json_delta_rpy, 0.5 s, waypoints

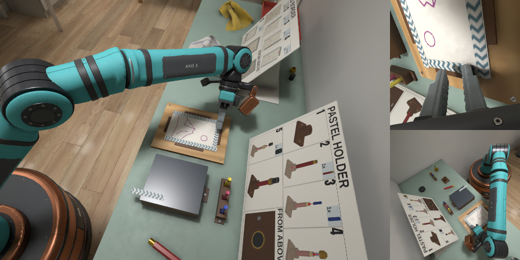R 753 552 37, 4 -65 -76, -4 76 -65, 19. Camera 734 86 662, -8 55 -83, 96 27 9

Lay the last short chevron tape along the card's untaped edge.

{"arm": {"position": {"x": -54.6, "y": -24.2, "z": 58.3}, "rotation": {"roll": -1.0, "pitch": -0.6, "yaw": 20.6}, "grip": 0.29}}
